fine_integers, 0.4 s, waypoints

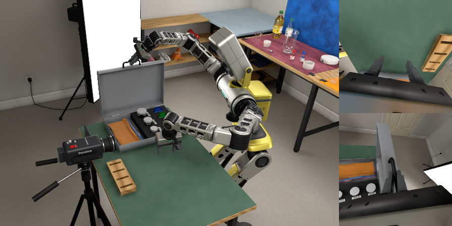R 577 -302 362, 65 -18 -74, 25 -86 44, 10. L 462 259 153, 3 -24 -97, 99 11 0, 60. Base. Camera 684 1430 1130, -16 -83 -54, -98 17 3
57741,-30235,36222,25836,5677,9113,988,46211,25898,15314,19620,22007,-2400,6033,0,0,0

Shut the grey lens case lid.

56508,-25977,36202,25548,5765,9006,689,46210,25907,15315,19619,22005,-2402,6033,-5,2,1
